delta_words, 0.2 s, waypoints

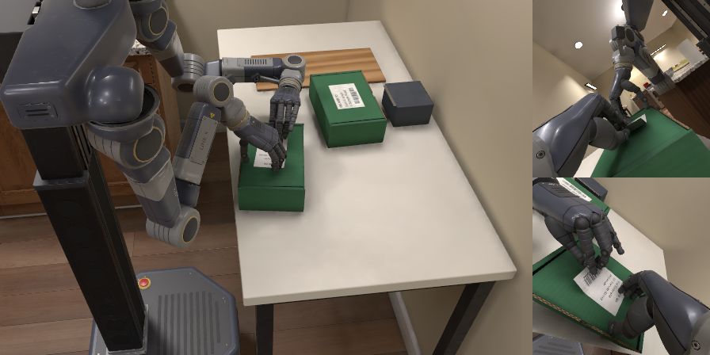R -13 878 941, -6 100 1, 100 6 -4, 53, tips 15 13 124, 21 81 125, 4 81 125, -12 82 122, -28 84 109. L 22 869 1026, -14 64 -75, 11 77 63, 0, tips 16 -37 124, 22 -50 125, 3 -52 125, -12 -47 121, -28 -90 109. Base. Camera 973, 0 71 71, 100 0 0

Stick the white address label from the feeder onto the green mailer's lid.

R down 2 tipaway 0 open 1t500500500i500502500m500500501r500499500 L right 1 tipaway 0 open 18t500510500i501484500m500489500r499486502l500493497 B500500500
